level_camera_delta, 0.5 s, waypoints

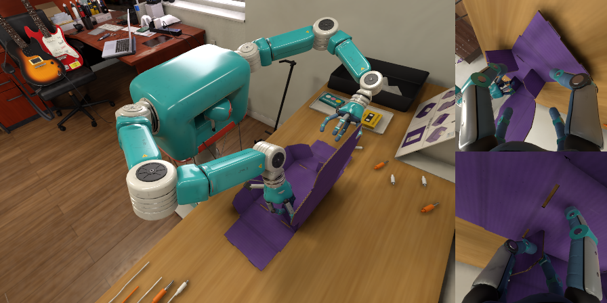R 133 632 324, 25 93 -26, 88 -11 46, 0, tips 0 3 115, 71 0 124, 0 13 121, -47 0 124. L 364 575 589, -55 64 -54, 45 77 45, 86, tips 0 45 123, 54 0 123, 0 -55 124, -54 0 123. Base. Camera 672, -4 73 68, 100 6 0

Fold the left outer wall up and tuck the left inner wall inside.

R500519499496501500500t500510491i505500498m500481490r501500500 L513541510500500500510t500510500i501500501m500500500r500500500
